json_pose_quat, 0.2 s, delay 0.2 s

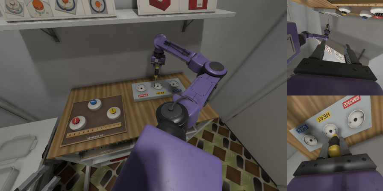R 286 -666 213, 0 0 -100, 92 40 0, 30. L 396 81 194, 0 -100 -6, 100 0 -1, 60. Base. Head -62 49. Camera 86 -69 646, 30 -58 -76, -89 -46 0
{"right": {"position": [0.286, -0.666, 0.213], "rotation": [0.000, 0.547, 0.837, 0.001], "gripper": 0.030}, "left": {"position": [0.396, 0.081, 0.194], "rotation": [0.485, 0.512, 0.516, -0.486], "gripper": 0.060}, "base": [0.000, 0.000, 0.000], "head": [-1.091, 0.856]}

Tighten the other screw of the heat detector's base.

{"right": {"position": [0.283, -0.668, 0.213], "rotation": [0.000, 0.066, 0.998, 0.002], "gripper": 0.020}}
